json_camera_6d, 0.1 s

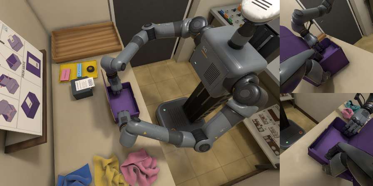R -143 -38 953, -10 16 98, 30 95 -12, 6, tips 17 38 122, 25 60 124, 6 60 124, -14 58 120. L -82 156 851, -10 29 95, 27 93 -26, 5, tips 17 -38 121, 25 -59 124, 6 -59 123, -14 -64 120. Base. Camera 857, 4 -49 -87
{"right": {"position": [-0.143, -0.038, 0.953], "rotation": [0.950, -0.278, 0.142, 0.295, 0.948, -0.119], "gripper": 0.006, "thumb": [0.017, 0.038, 0.122], "index": [0.025, 0.060, 0.124], "middle": [0.006, 0.060, 0.124], "ring": [-0.014, 0.058, 0.120]}, "left": {"position": [-0.082, 0.156, 0.851], "rotation": [0.959, -0.227, 0.168, 0.265, 0.930, -0.255], "gripper": 0.005, "thumb": [0.017, -0.038, 0.121], "index": [0.025, -0.059, 0.124], "middle": [0.006, -0.059, 0.123], "ring": [-0.014, -0.064, 0.120]}, "base": [0.000, 0.000, 0.000]}

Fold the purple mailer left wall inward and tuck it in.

{"right": {"position": [-0.144, -0.037, 0.955], "rotation": [0.951, -0.276, 0.140, 0.291, 0.951, -0.107], "gripper": 0.000, "thumb": [0.023, 0.068, 0.107], "index": [0.025, 0.048, 0.120], "middle": [0.006, 0.055, 0.122], "ring": [-0.014, 0.056, 0.119]}, "left": {"position": [-0.083, 0.154, 0.850], "rotation": [0.960, -0.226, 0.167, 0.264, 0.930, -0.255], "gripper": 0.000, "thumb": [0.020, -0.058, 0.113], "index": [0.024, -0.047, 0.119], "middle": [0.006, -0.053, 0.121], "ring": [-0.014, -0.061, 0.120]}, "base": [0.000, 0.000, 0.000]}
